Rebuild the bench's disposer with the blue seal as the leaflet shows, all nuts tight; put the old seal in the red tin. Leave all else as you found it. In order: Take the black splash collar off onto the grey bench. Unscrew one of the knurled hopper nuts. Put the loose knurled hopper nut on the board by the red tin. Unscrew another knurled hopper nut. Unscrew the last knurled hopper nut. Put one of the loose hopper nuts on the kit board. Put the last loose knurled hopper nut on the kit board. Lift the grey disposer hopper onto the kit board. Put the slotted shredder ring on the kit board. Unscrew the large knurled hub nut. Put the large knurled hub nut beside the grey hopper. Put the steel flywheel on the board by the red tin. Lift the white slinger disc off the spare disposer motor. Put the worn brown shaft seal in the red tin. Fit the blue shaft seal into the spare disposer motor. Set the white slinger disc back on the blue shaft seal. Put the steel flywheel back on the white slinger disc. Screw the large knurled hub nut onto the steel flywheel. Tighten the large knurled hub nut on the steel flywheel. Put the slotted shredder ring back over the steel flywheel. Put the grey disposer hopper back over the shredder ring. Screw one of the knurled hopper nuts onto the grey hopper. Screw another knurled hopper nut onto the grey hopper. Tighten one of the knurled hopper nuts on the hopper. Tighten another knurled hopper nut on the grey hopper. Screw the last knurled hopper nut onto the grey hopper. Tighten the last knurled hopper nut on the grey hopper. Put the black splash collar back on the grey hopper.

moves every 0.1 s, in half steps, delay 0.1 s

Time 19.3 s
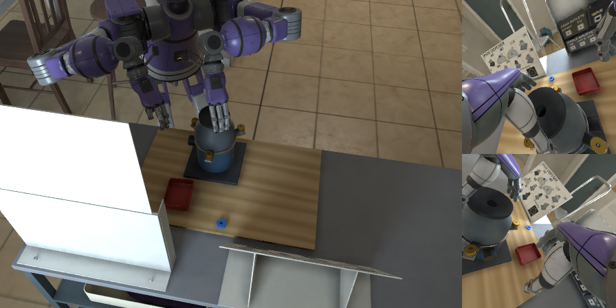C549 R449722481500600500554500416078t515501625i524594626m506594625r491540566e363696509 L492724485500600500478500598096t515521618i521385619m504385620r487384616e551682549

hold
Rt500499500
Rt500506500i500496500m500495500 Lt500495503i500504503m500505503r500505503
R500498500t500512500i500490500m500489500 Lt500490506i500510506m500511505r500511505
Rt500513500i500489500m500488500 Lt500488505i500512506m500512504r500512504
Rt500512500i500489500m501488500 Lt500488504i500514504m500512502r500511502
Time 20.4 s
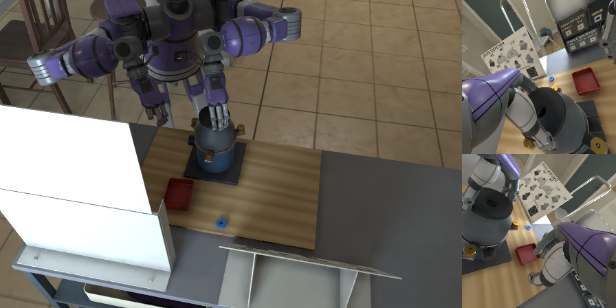C549 R449721481500600500554500416034t515522624i524571626m507571625r490540566e363696509 L492724485500600500478500598093t515508624i521401626m504399625r488404621e551682549

Rt501507499i499495499m500495499r500500499 Li499528502
Rt500501500i500499500m500499500r500499500 Lt503447499i499534499m501521499r500504500
Rt499500500 Lr500506500
Rt499498500r500500501 Li499533499r500508501
Lr500508501
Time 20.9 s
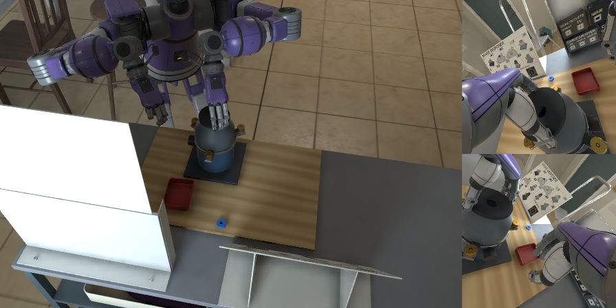C549 R449721481500600500554500416030t515524624i524569626m507569625r490540566e363696509 L492724484500600501478499598092t514509624i521403625m503401625r487406621e551682549

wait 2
L500498502
L500488502
L508474501e503484509
L522462499498496500500m501519499r501505500e508478515
R504502503500504500500 L549468495498494500500e519486523
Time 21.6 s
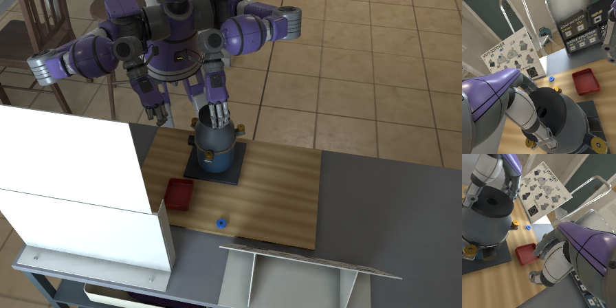C549 R448721481500600500554500416030t515524624i524569626m507569625r490540567e363697509 L493720485500600501478499598092t516509624i522403625m504401625r487407622e551679551

R513504508500514498500 L576486489498490500500
R522508515501522496500 L597504486500486500500
R527508520501528494500 L601514489500486500500
R529508523501532494500 L601520489500488500500
R531508523501534494500 L593528490500488500500e533520535
